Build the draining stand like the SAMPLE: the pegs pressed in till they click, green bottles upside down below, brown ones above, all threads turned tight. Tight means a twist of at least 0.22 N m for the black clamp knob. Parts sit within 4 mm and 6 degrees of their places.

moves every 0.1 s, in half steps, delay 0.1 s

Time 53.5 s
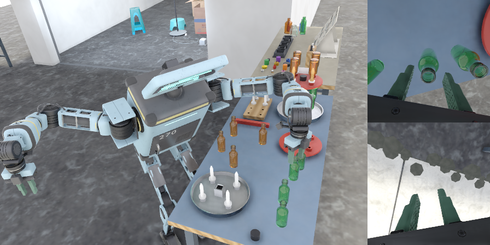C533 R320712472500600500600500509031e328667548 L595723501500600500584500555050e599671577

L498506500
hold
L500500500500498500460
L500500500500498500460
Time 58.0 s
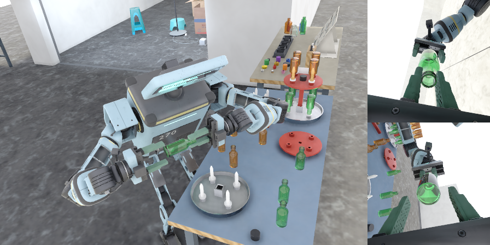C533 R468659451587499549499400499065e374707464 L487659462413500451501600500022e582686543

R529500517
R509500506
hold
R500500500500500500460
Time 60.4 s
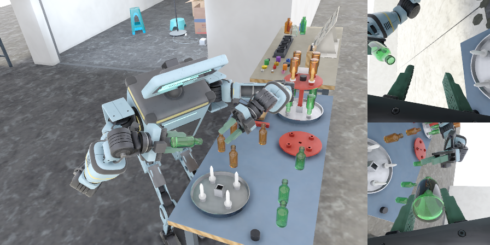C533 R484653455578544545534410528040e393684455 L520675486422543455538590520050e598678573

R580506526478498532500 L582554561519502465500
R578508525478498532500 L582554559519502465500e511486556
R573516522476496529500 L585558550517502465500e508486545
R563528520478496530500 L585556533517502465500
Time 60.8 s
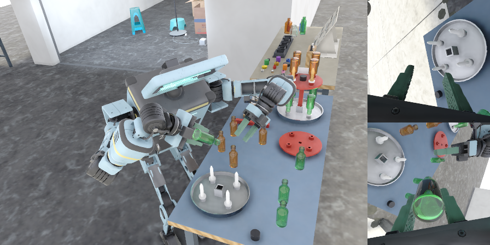C533 R502654461564568536553427543040e413670454 L538687499436568464560574531050e601676586

R548548514478496530500e558468516 L580554503519500465500
R533568508478496530500e542480512 L573550471519500465500
R522582503478496532500 L560544441519502465500
R518586502480494532500 L551538420518502467500
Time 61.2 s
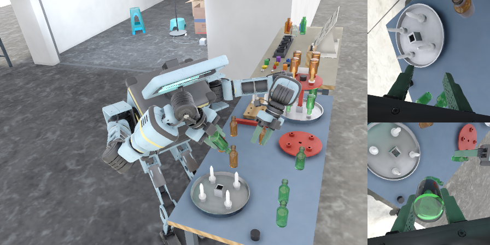C533 R513665464544586525566450556040e427663457 L556699501455586475577551539050e601674585

R520588503480494532500 L547536409519500465500
R518586502480494530500 L546534406517500465500e452472392
R516584504480494530500e537492515 L540534411516502467500
R512576501483496529500e537486517 L535534422516500469500
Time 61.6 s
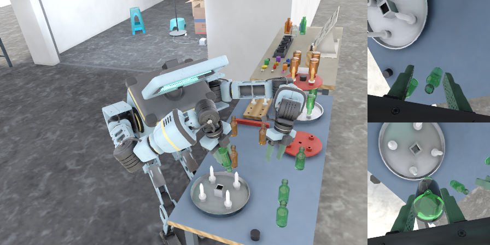C533 R517684465521597512572476565040e436664460 L568707483478597489587525543050e593670563

R508562500486496525500e533496516 L527534439513500472500
R504552501489496520500 L519532455510502478500
R502530500493498511500 L510520476503500486500
R500508500497500503500
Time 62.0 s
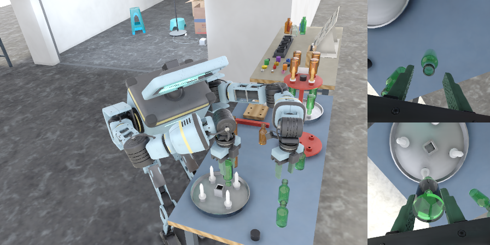C533 R519699465501600501572498569040e444664463 L575714470498600500590502544050e582668546

R500498502
L498500500500500500500
hold
hold
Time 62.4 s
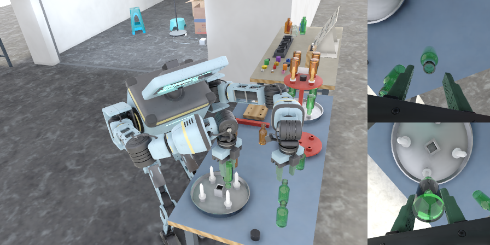C533 R519700465500600500572500569040e445664463 L575714469500600500589500545050e582668545

R497516495
R492534492
R493548494
R499556498 L500504500
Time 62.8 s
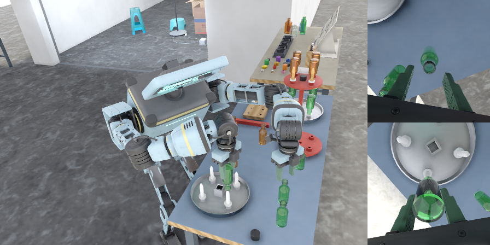C533 R518704464500600500572500569040e443666462 L575714469500600500590500545050e582668545

R500570498 L502526500
R500578498 L502548500
R500556500 L502550500
R500524500 L502538500
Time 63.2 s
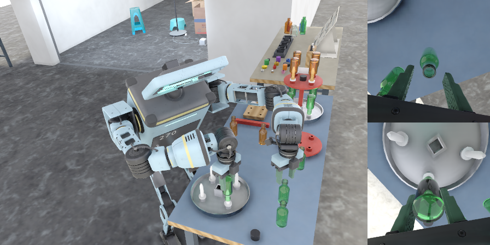C533 R518719464500600500572500569040e442675460 L575720469500600500590500545050e582671545

R500504502499500498500e494494499 L500520502
hold
R502506500
R502506499502500500520 L500502498500500500460
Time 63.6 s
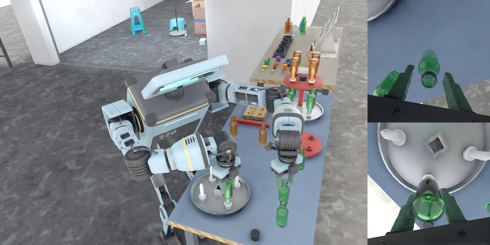C533 R518721464501600499572500569040e441675460 L575725469500600500590500545050e583673545

L500500498500500500460
R500504500500500500500 L500500498500500500460
L500500500500500500464
hold
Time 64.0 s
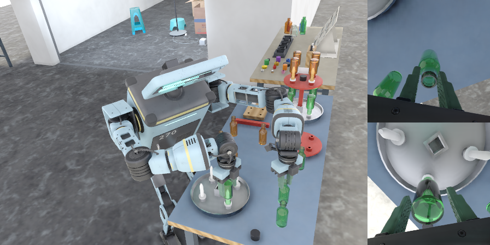C533 R518722464500600500572500569060e441675460 L575725469500600500590500545023e583673545

hold
R500494500 L500494500
R500468500 L500468500
R500440500500500498506 L500438500500500502500
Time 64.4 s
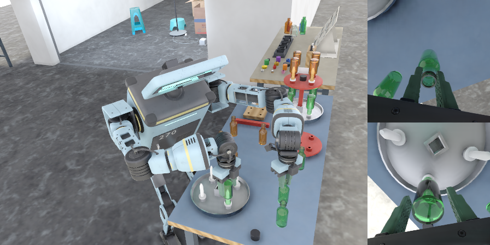C533 R518722464500600500572500569060e441675460 L575725469500600500590500545022e583673545

R499424504505498489500 L494418499493500511500
R499424504511494480500 L488410499488500522500
R493426502515492473500 L484408498485500527500
R487430503516492469500 L480408497482500531500
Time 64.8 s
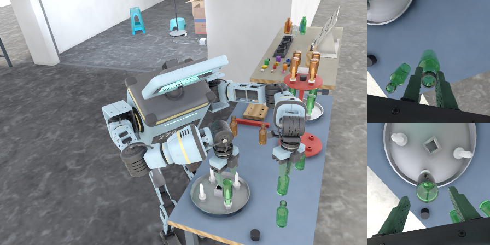C533 R518707464508600504571491570066e439670459 L574709469492600495589510544022e583667546

R481432502516492467500e439500481 L476408498482498533500
R477432501516492467500e438500483 L476406498484498533500
R475432502516490467500e442504486 L476406498484498531500
R475432502516492467500 L476406498482500531500
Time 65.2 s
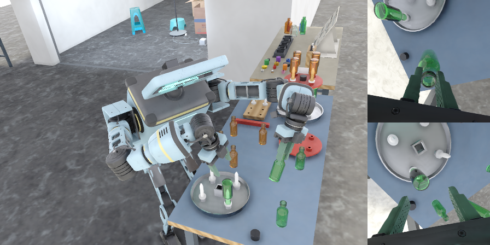C533 R514691464532593517561466572066e426670456 L569688468468593482583536542022e584663550

R475432502514492466500 L475408500482500533500
R473430502514492466500 L475404500484500533500
R473430500514494466500 L475404500484498533500e498480508
R473430500512494466500 L476406498484498531500
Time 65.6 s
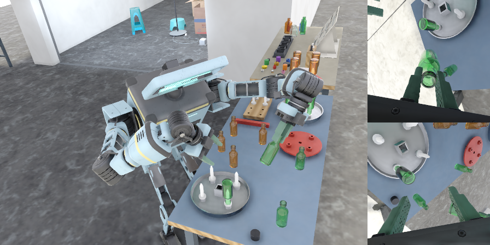C533 R508674465555578531543442569066e412673454 L563665468445578469569563535022e584659552

R473430502512494466500 L478404499482498533500
R473430502512494466500 L473410500482500533500
R473428500512494466500 L466418504484500533500
R473428500512494466500 L456432510484500531500
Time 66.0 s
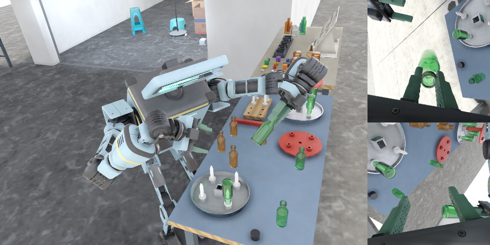C533 R502658465572557540522427565066e405677453 L557644468428557460551582526022e584657552

R471428499513496464500e471516501 L442454517484498533500
R471428501511496464500e473514502 L428470524484500533500
R473428502510496466500 L421482528484500533500
R475430500510496466500 L418484531482500533500e531552534
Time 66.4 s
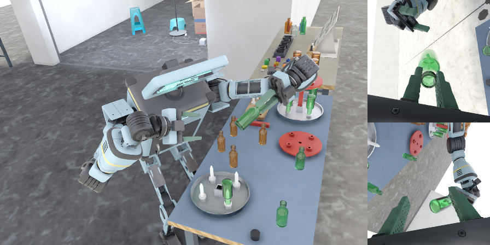C533 R495642465583533546500419559066e400680454 L543635472418533454530594515022e590666558

R491444504510498466500 L424484535484500531500
R505456512510498467500 L430480534485500529500
R517472516509498473500 L442478533488500526500
R523484516508500477500 L458480529491502520500
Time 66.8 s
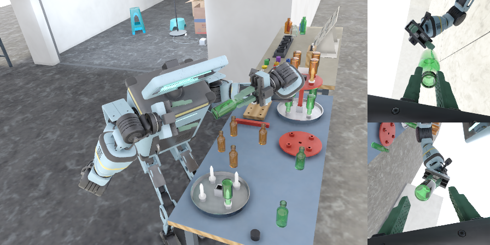C533 R494631466587511549481417553066e400685453 L528632478414511451510599505022e594673562

R516494510 L477488517493502511500
R506498501501500496500
hold
L500500500
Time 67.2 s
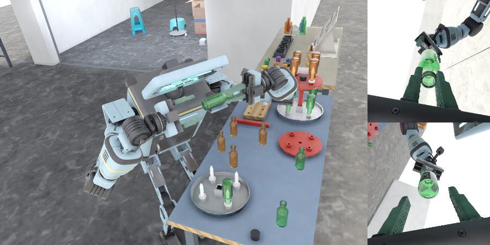C533 R497629468587500549472418550066e403688453 L522629482413500451500600500022e595677564

R505500503
R531502516
R558502531502498499500e533490498
R566502535e544488498
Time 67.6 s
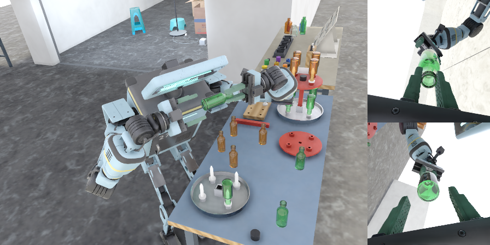C533 R501629470587500549472418550066e404688453 L522629482413500451500600500022e595677564

R554500530500500500500e539490499
R531500518
hold
R500500500
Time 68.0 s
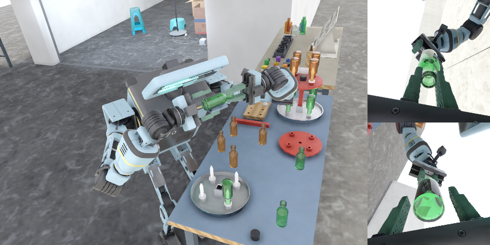C533 R511629475587499550471418549066e412686453 L522629482413500451500600500022e595677564

R500500500500500500460
R500500500500500500460
R500500500500500500460
R500500500500500500460
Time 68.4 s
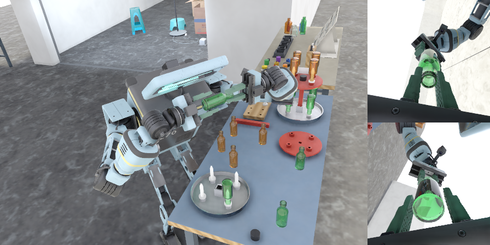C533 R511629475587499549471418549042e412686453 L522629482413500451500600500022e595677564

R500500500500500500490 L500500500500500502500
R500500500500500500490
R500500500500500500490 L500498500500500502522
hold
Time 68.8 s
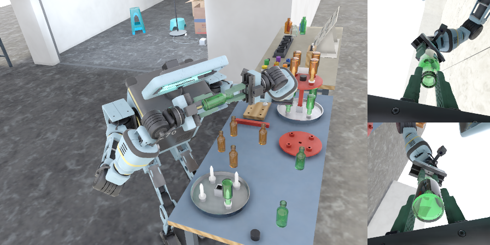C533 R511629475587500549472418550040e412686453 L522629482413500451500600500022e595677564

hold
L500502500500500500500
R496500499 L504502501500500498506
R478502488499500504500 L528502511503500497500
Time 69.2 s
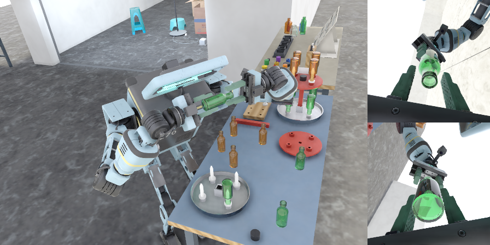C533 R511629475587500549471418549040e412686453 L522629482413500451500600500050e595677564

R459506475495500511500 L553506517506500493500e513494532
R460516478490500522500 L571518505513500482500
R474530488488500532500 L578530486519500472500
R498546500487502536500 L575544463522500468500
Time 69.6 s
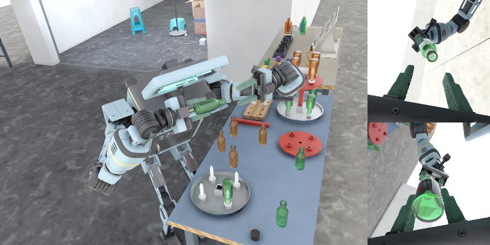C533 R504632471586513549482418554040e407684453 L535632484413512451510599507050e596675568

R518558511487502536500 L574554450522500468500
R529566517487502536500 L574564460520498468500
R532566520485504535500e518470502 L575572481520498468500
R532564522485504535500e524466504 L575580504522498468500
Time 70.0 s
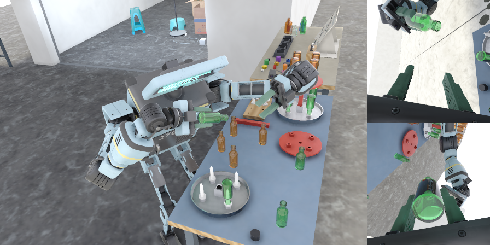C533 R508645474579540545505421562040e408677453 L551644475420540455533592523050e593668562

R530566522485504535500e532466504 L574586518523498466500
R530566520485504535500e535468507 L576590525521496466500
R529566517485504535500 L578590527520496468500
R528562519485504535500 L577586529520498468500
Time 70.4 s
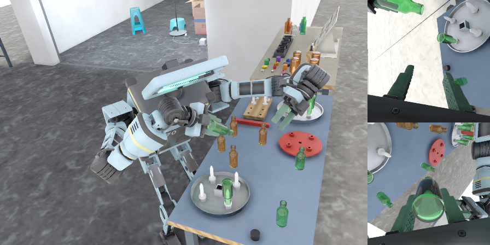C533 R514660478566565537527433570040e415670454 L568663480434565462553576538050e594668564

R528564519486504534500 L575588531523498466500
R528564519486506534500 L574586533523496466500e508500518
R529564517483506535500 L575584537521496466500e510502527
R526560519483506535500 L568580550520496468500
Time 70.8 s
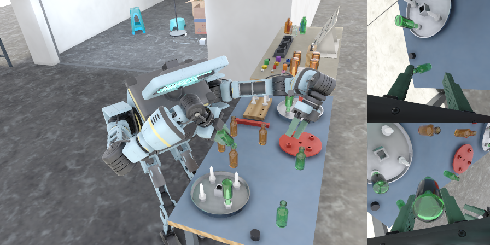C533 R520674483547584527545451575040e426664457 L585682487453584474568554550050e596669568

R526560519484506533500 L559576562520496468500
R526562519484506533500 L552574572521496466500
R526560519484506533500 L546570579519498465500
R523556516482506533500e565482538 L543568576518498467500
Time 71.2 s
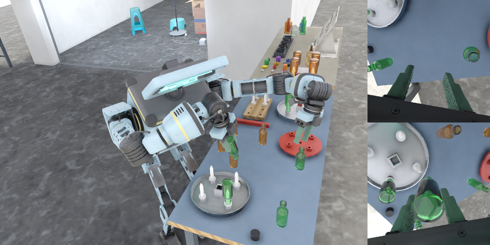C533 R526688487524596514558474577040e440660462 L598699501476596486577527558050e599671578

R518554513483506529500 L539564569517496471500
R511546507486504525500 L528556552514496475500
R507538504489504520500 L520548538513498481500
R503522503495502511500 L510528519507500489500
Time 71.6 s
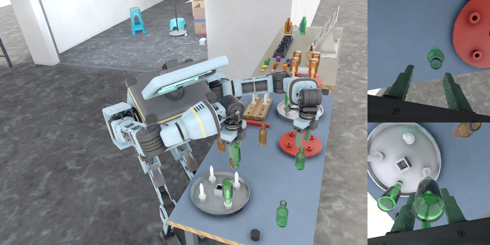C533 R530699489503600501564497577040e454659470 L605712515497600498579504562050e602675590

L503508505
hold
hold
hold
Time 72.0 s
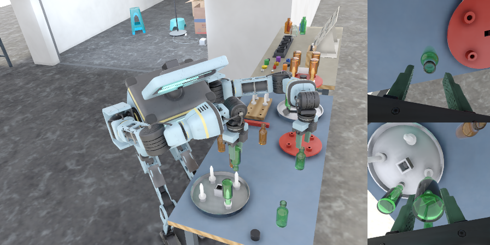C533 R530701489500600500564500577040e456659472 L606715516500600500579500562050e602676591

hold
hold
hold
R502498500
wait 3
R500518500
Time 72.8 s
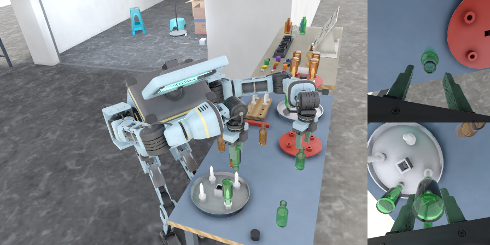C533 R530701489500600500564500577040e457659472 L606715516500600500579500562050e602676591

R502536499
R502548499
R500554498 L500504500
R500568498e500526492 L501526502
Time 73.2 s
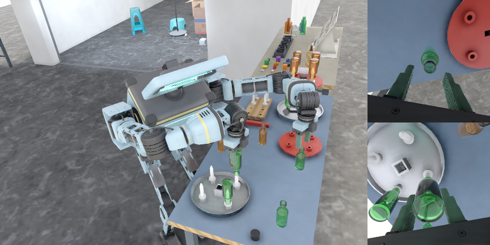C533 R531709489500600500564500577040e457663471 L606715516500600500579500562050e602676591

R500574498e498530491 L503548505e501510502
R500552500e500524492 L501550504e502510511
R500524500e501512496 L500538500500498500500
Re500508500 L500522500
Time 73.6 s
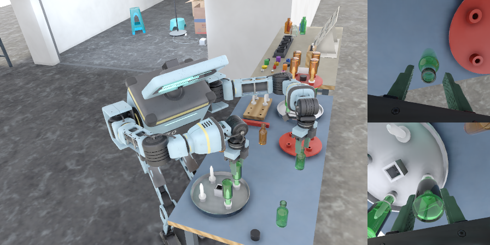C533 R531721489500600501564500577040e456669469 L606724517500600500579500562050e602678593

hold
hold
R500508500500500500520 L500500500500500500460
L500500500500500500460
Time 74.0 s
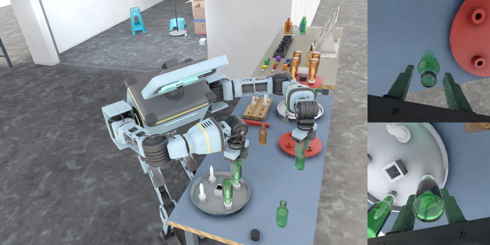C533 R531721489500600500564500577042e456669469 L606725517500600500578500562048e602679593

L500500500500500500460
hold
R500492500 L500494500
R500466500 L500468500
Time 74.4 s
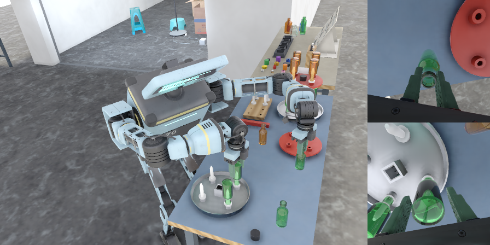C533 R531722489500600500564500577060e456670469 L606725517500600500578500562023e602679593

R500438500500500498506 L498438500500502502500
R498424500505504489500 L489422495493502511500
R497424495511506480500e463474483 L479420487488502522500
R491430485517506473500e446486470 L463428474485504527500
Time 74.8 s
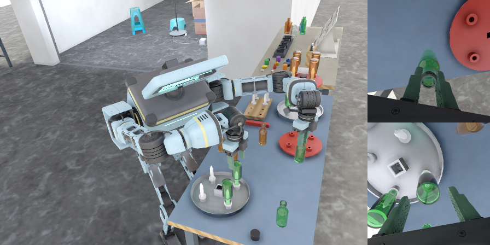C533 R531709489506600503566494575066e455665469 L605712516494600496578507562023e602676592

R483436477520508470500e433498463 L448434467483504529500
R477442470520508470500e425504463 L440440461480504530500
R473446467520506470500 L434444457482504533500e497492481
R472442464522506470500 L433444455482502533500
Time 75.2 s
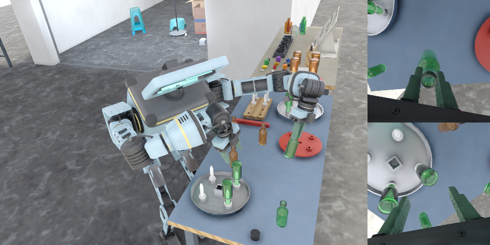C533 R527695484528595516566469569066e441664462 L593698508472595484576532556023e601674589

R470442462522508470500 L433442455480502530500
R470446462522508470500 L432448457480504530500
R472444462522506470500 L434444457480504532500
R472442462524506471500 L434442457480502532500
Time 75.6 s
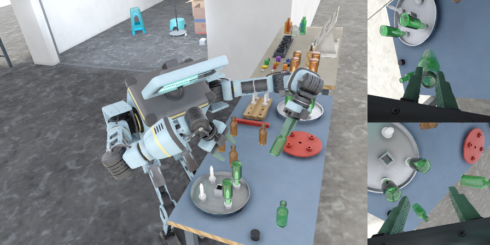C533 R520682475550582528559444558066e425668456 L578686498450582472567557548023e601672584

R470442462523506473500 L436442458480502530500
R470440462524506471500 L434442457480504530500e496502476
R470440462524504471500 L436442458480502532500e495502478
R468442461523504473500 L436442458480502532500
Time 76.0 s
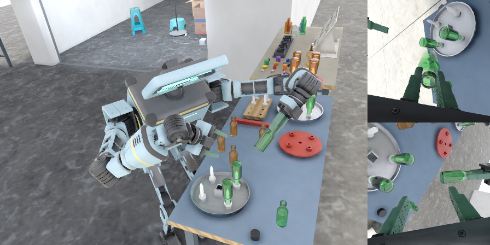C533 R514669467568563538547423544066e413674454 L564673489432563462552577537023e600673578

R468440463523504473500 L438442458480502530500
R468438461524504471500 L436440458478502530500
R468440461526504471500 L438440460478500530500
R470442464525502473500 L440440461480500530500
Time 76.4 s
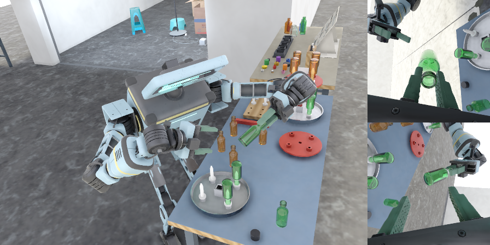C533 R506656458580539545529408527066e405679453 L549660479420539455532592522023e598676572

R473444467525502473500e485518501 L440440461480502530500e486512464
R487452476523502473500e494518501 L444444461478500530500e487514462
R503462488523500475500 L449448465481500528500e484518463
R518474502520500478500 L458456471484500523500
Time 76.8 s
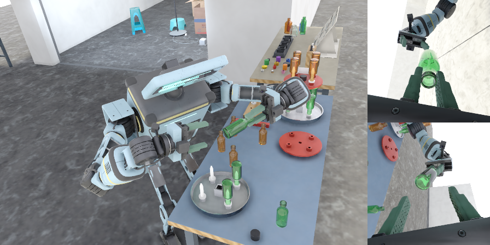C533 R502643452587510549508401507066e403686453 L535646470413511452509599506023e594679562

R522484510514500483500 L468466478487500519500
R515492508508500492500 L482480489
L495494497497500503500
hold
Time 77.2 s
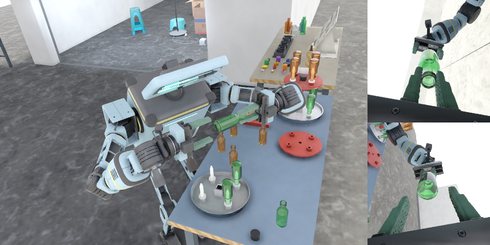C533 R506641453587500549500400500066e405689453 L531641467413500451500600500023e592681558

hold
hold
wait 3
R500502500
hold
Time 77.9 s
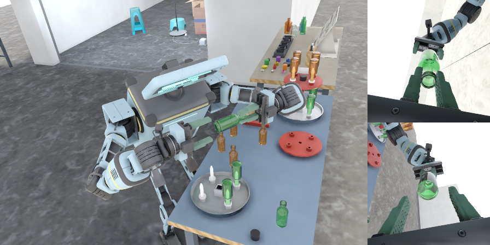C533 R506641453587500549501400500066e405689453 L531641467413500451500600500023e592682557

hold
hold
R529500517500502500500
R556502532500504500500
R562502534
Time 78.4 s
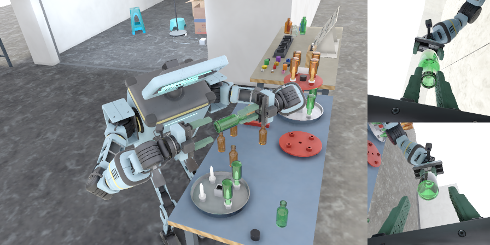C533 R508642454587500548501400500066e406689453 L530641467413500451500600500023e592682557

R551500527
R529500515
hold
hold
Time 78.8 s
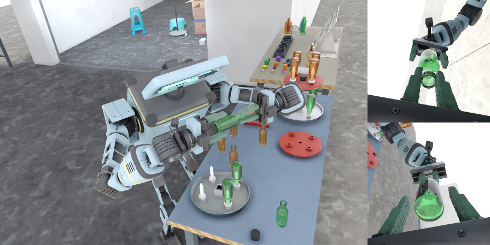C533 R519642460588501548501400500066e413688453 L531641467413500451500600500023e592682557

R500500500500500500460
R500500500500500500460
R500500500500500500460e496492499
R500500500500500500460
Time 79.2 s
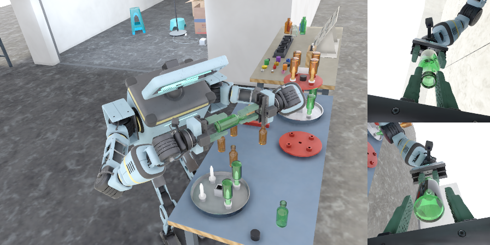C533 R519642460588501548501400500048e413689453 L531641467413500451500600500023e592682557

R500500500500500500490
R500500500500500500490
R500500500500500500490 L500498500500500500521
hold
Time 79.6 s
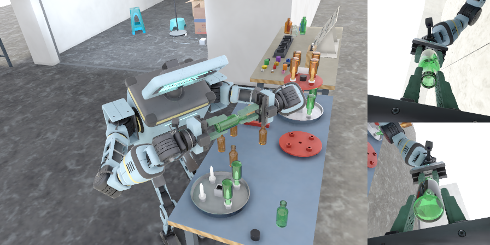C533 R519642460588500548501400500041e412688453 L531641467413500451500600500023e592682558

hold
L500502500
R496500499 L505502503500500500507
R478500488497500503500 L527502515500498498500
